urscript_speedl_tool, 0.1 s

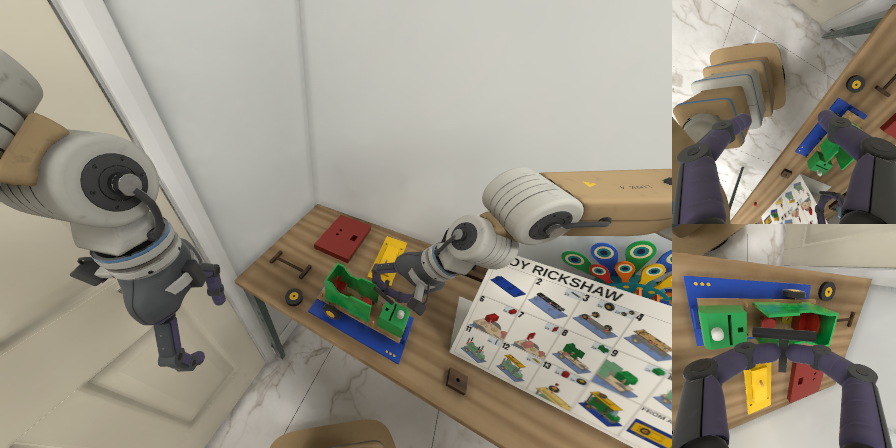R 105 435 275, -42 88 23, -79 -48 39, 4, tips 0 -11 130, 0 9 131. L -182 317 145, 1 100 1, -4 -1 100, 65, tips 0 42 146, 0 -40 147. Base. Head -7 41. Camera 1412, 0 66 75, 100 0 0

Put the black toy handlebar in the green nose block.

speedl(in_tool([-0.012, -0.010, 0.009, -0.38, 0.06, 0.69]), a=5) # right
rq_move(255) # right
set_thumb([0.000, 0.000, 0.000]) # right
set_index([0.000, 0.000, 0.000]) # right
speedl(in_tool([0.000, 0.000, 0.000, 0.00, 0.00, 0.00]), a=5) # left
rq_move(122) # left
set_thumb([0.000, 0.000, 0.000]) # left
set_index([0.000, 0.000, 0.000]) # left
set_base([0.000, 0.000, 0.00])
set_head([0.00, 0.00])
